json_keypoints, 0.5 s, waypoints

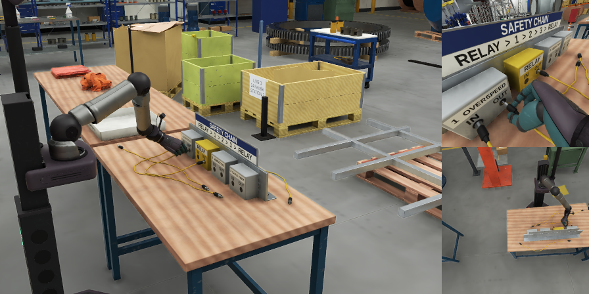R 645 258 43, 58 33 -75, 48 -88 -2, 5, tips 15 32 124, 16 60 125, 6 45 62, -11 43 56, -22 41 51. Base. Camera -187 -1751 915, 43 83 -37, 89 -46 0
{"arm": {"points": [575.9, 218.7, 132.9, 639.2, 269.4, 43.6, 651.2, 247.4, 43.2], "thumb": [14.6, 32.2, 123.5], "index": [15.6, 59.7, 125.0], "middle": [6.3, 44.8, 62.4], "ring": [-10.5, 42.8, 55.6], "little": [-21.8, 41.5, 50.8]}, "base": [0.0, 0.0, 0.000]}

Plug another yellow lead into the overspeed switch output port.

{"arm": {"points": [574.9, 224.2, 133.4, 642.1, 270.0, 44.6, 650.9, 252.1, 44.2], "thumb": [18.7, 55.4, 114.5], "index": [19.6, 36.8, 115.2], "middle": [6.2, 44.9, 62.4], "ring": [-10.7, 43.0, 55.1], "little": [-21.0, 40.7, 51.4]}}
